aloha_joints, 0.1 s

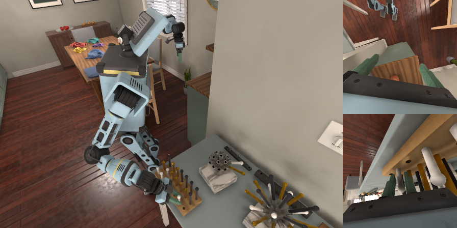R joints -33 22 47 112 57 -47 -20, 229 -601 853, 69 -17 -70, 25 97 0, 24. L joints -12 128 40 120 126 -82 48, 340 291 1216, 0 0 -100, 0 100 0, 110. Torso joints 508. Base. Camera 215 -1002 1742, 2 77 -64, 100 -7 -6
[-0.210, 2.235, 0.693, 2.095, 2.202, -1.439, 0.837, 1.00, -0.570, 0.391, 0.815, 1.954, 1.000, -0.826, -0.349, 0.21, 0.508, 0.000, 0.000, 0.000]

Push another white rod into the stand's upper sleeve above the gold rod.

[-0.210, 2.235, 0.693, 2.095, 2.202, -1.439, 0.837, 1.00, -0.570, 0.391, 0.815, 1.954, 1.000, -0.826, -0.349, 0.00, 0.508, 0.000, 0.000, 0.000]
